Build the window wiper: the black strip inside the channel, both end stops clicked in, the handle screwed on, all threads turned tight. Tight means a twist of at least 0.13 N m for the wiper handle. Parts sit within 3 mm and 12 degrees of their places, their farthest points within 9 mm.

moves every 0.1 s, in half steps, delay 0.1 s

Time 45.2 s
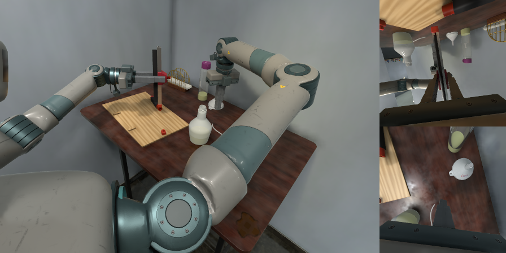C537 R541627449500600500594500533000e573558369 L482595452599501512488500599027e381611368

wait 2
L498496496514500503500
L498496496535500504500
L498496496567500507500
L500498496594502510500
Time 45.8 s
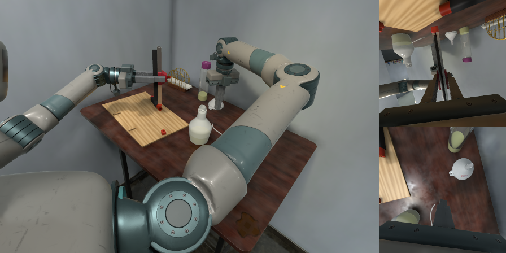C537 R541627449500600500594500533000e573558369 L482595452599501512488493599027e381611368

L500498496616502514500
L500496496628502515500
L498496498636500516500e516504498
L498496496638500516500
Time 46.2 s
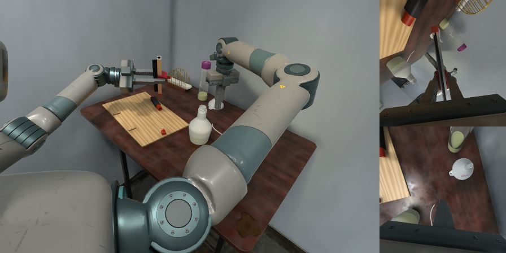C537 R541627449500600500594500533000e573558369 L483595452599501512491439579027e384613367

L498498496638500516500
L500496496638502516500
L500496496638502516500e516498500
L500496496639502518500
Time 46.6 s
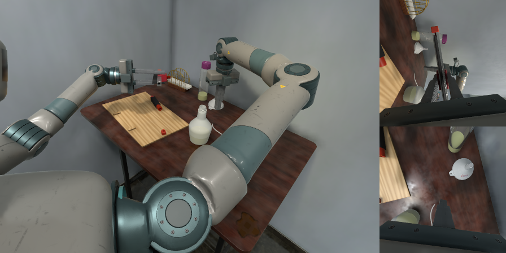C537 R541627449500600500594500533000e573558369 L482595452599501512499401514027e385614367

L498496498638500516500
L498496496634500516500
L499498494612500512500
L501498492586500511500
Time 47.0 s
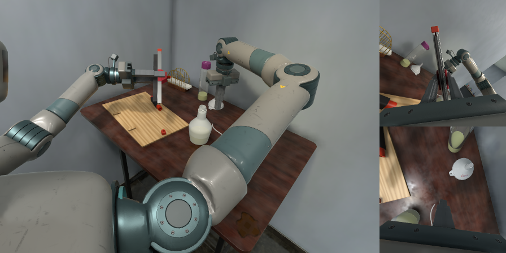C537 R541627449500600500594500533000e573558369 L482595452599501512507420441027e387615366

L501496486565498507500
L501496476555496506500
L506496457551492507500e470556479
L510498439549488507500e459574470
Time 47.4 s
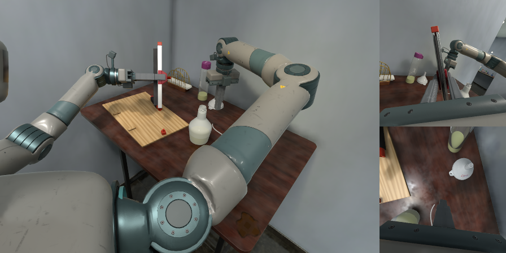C537 R541627449500600500594500533000e573558369 L483595451599501513512453413027e387618365

L515500416545482507500e445588459
L519500397541480506500e441590454
L524500383537478506500e441584452
L525502375535478506500
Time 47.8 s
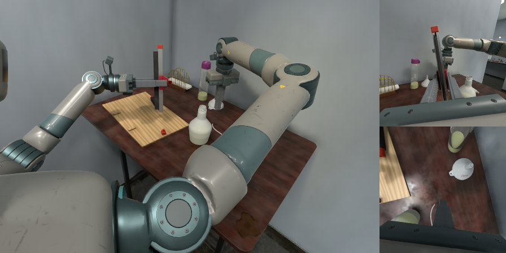C537 R541627449500600500594500533000e573558369 L485596440597502523522478405027e378631360

L522508385531480505500
L516516408524486503500
L510526441516492502500
L505530467
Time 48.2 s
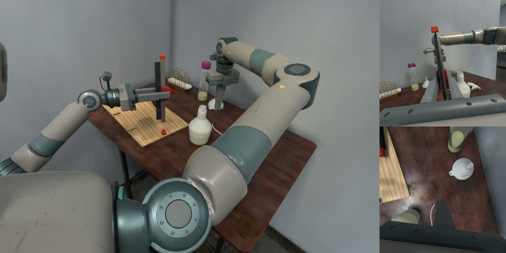C537 R541627449500600500594500533000e572558369 L489598422594500535535495406027e371643352

L501524486504498502500
hold
hold
hold
